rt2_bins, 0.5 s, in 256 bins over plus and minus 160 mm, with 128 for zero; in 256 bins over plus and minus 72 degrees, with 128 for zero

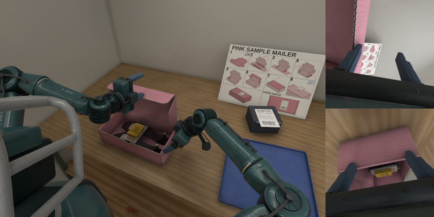R 484 -59 87, 0 59 -81, -100 1 0, 100. L 518 79 295, 98 -3 -18, 18 0 98, 69. Base. Camera 22 -297 695, 66 38 -64, 45 -89 -6

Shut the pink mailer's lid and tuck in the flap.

0 128 128 128 128 128 128 23 113 128 95 129 175 128 93 128 128 128
